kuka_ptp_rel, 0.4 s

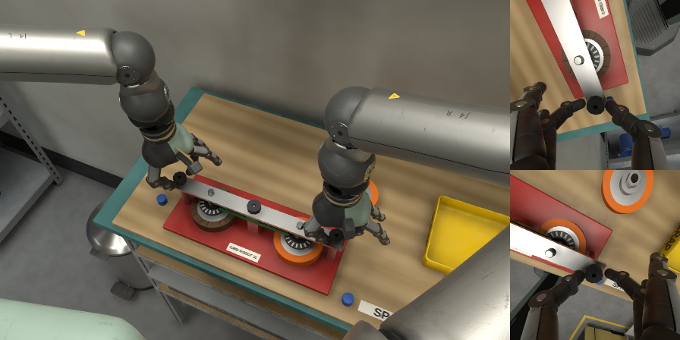R joints 100 52 -121 116 -69 -7 -134, 453 -296 126, 2 -7 -100, 27 -96 7, 29, tips 0 -25 145, 23 86 142, 0 22 147, -23 80 144. L joints 90 14 -107 87 -70 -2 123, 540 23 126, 5 -5 -100, -76 64 -7, 29, tips 0 25 145, 23 -78 145, 0 -22 146, -23 -79 145. Torso joints 893. Base. Camera 80 -229 838, 57 12 -82, 16 -99 -4

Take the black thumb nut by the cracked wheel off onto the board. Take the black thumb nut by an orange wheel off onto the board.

R: PTP_REL {A1 -2.05, A2 -0.14, A3 3.66, A4 -2.71, A5 -3.22, A6 3.44, A7 42.60}
R: GRIP(35.2)
R: SET_thumb({thumb_x 0.0, thumb_y 0.1, thumb_z 0.1})
R: SET_index({index_x 0.0, index_y 7.7, index_z -5.8})
R: SET_middle({middle_x 0.0, middle_y 1.0, middle_z 0.0})
R: SET_ring({ring_x 0.0, ring_y 13.5, ring_z -9.1})
L: PTP_REL {A1 4.56, A2 -1.33, A3 -6.67, A4 -1.25, A5 5.82, A6 8.94, A7 -48.16}
L: GRIP(33.9)
L: SET_index({index_x 0.0, index_y -15.1, index_z -8.5})
L: SET_middle({middle_x 0.0, middle_y -0.9, middle_z 0.0})
L: SET_ring({ring_x 0.0, ring_y -18.6, ring_z -10.9})
SET_torso({t1 -3.2})
